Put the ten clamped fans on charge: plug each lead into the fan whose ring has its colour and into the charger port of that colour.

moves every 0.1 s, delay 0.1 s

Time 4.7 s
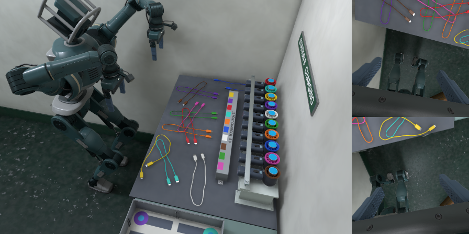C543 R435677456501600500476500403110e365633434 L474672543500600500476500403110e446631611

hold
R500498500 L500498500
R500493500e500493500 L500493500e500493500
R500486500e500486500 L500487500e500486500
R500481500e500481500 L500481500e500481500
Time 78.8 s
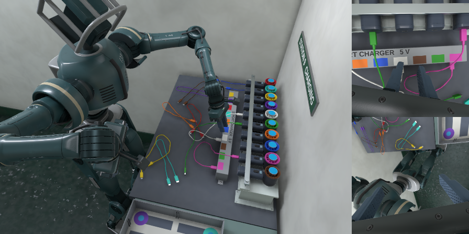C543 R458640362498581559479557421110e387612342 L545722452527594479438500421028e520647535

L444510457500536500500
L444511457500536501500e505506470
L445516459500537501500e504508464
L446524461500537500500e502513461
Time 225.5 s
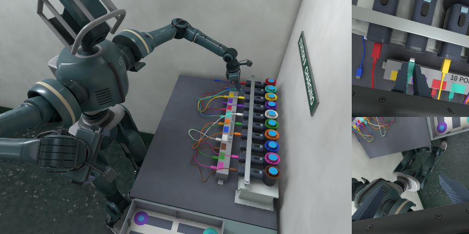C543 R445640357505581559469557424110e372613346 L584727537533594492475500403012e500652570

L500500500
hold
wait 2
L502500500
L505500500
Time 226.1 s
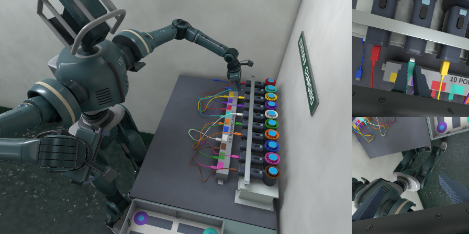C543 R444640357505581559469557424110e372613346 L585727537533594492475500403012e501652570

L506500499
L505500499
L505500499
L506501499
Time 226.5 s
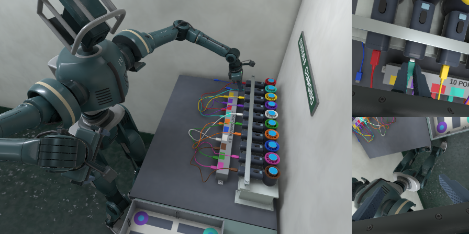C543 R444640357505581559469557424110e372613346 L587727537532594492475500403012e503653568

L507501498500500499500
L510501497500500498500
L511501497
L511501498499500497500
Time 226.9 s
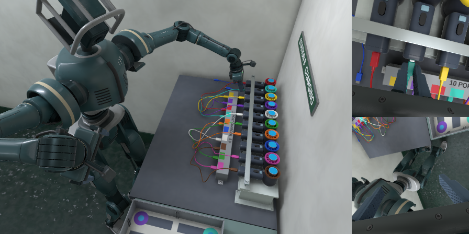C543 R444640357505581559469557424110e372613346 L588727536532594492475500403012e504654567

hold
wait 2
L504501499500500499500
L500501500
hold
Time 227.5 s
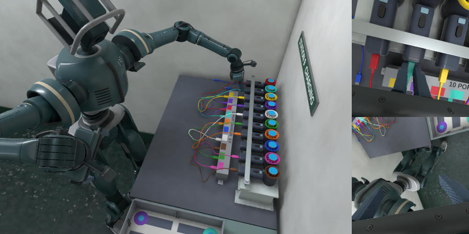C543 R444640357505581559469557424110e372613346 L588727536532594492475500403012e504654567

L500500500500500500500
hold
hold
L500501500500500500510
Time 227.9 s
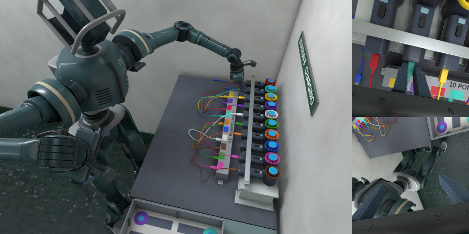C543 R444640357505581559469557424110e372613346 L588727536533594492475500403012e503654567

L500501500500500500507
hold
hold
L499499500500500500506
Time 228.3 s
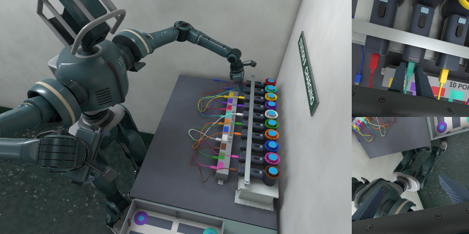C543 R444640357505581559469557424110e372613346 L588728536533594492475500403019e503654567

L498496500
L497491502
L493485504500497501500
L488481507500491502500
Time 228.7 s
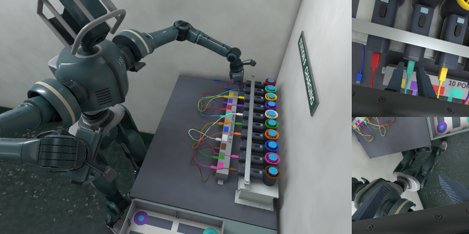C543 R444640357505581559469557424110e372613346 L587725537533594492476500403025e502652569

L485481511500479503500
L483483514500468505500
L482487515499461507500
L484490514498459507500
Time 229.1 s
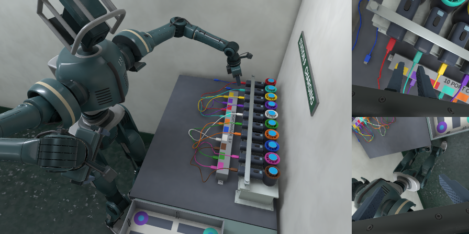C543 R444640357505581559469557424110e372613346 L581717542528596503512500401025e498649572

L488493510498468505500
L492497506498480504500
L496499503499490502500
hold
